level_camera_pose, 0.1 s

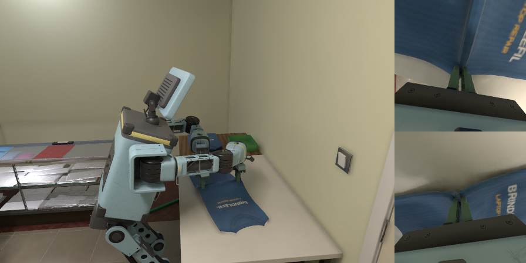R 235 805 1337, 1 100 1, 30 0 -95, 6. L 19 806 1268, 0 100 -1, 29 -1 -96, 7. Base. Camera 875, 0 34 94, 100 1 0
R559701584501600501530500405006 L505702567500600499529499404007 B500500500

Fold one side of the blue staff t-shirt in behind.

R559695584502600501530501405004 L505695567500600499529499404005
